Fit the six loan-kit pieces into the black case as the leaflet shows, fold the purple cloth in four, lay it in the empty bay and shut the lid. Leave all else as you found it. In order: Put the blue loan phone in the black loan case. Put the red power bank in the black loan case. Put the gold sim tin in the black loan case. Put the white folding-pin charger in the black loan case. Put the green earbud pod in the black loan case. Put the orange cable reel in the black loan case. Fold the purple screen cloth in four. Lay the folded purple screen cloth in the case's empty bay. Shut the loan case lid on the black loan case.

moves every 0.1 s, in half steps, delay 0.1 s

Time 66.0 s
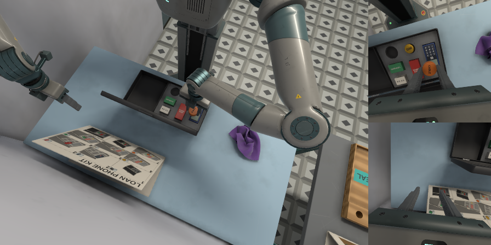C572 R388678324501600501591499460066e358576396 L515703336500600499587499451045e576612283

R446630485 L417510621501490502500
R467616492 L419514620501488502500
R484592495 L422516617503488501500
R497558499 L434520597501490502500
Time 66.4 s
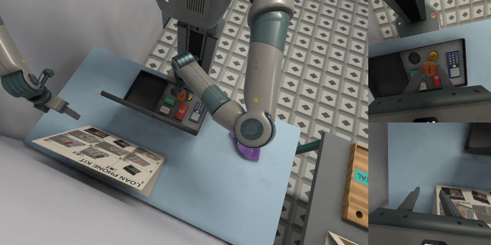C572 R380697322501600501591499460066e359586392 L502706355500600500590500457045e550624288

L451520573501492502500
L473514545
L488508521
hold
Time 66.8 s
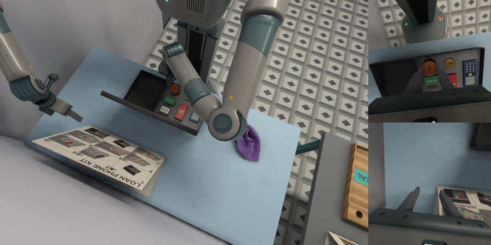C572 R380701322501600500592500460066e359588392 L495708364500600500592500460045e539632293

L501500502500500500500
hold
hold
hold
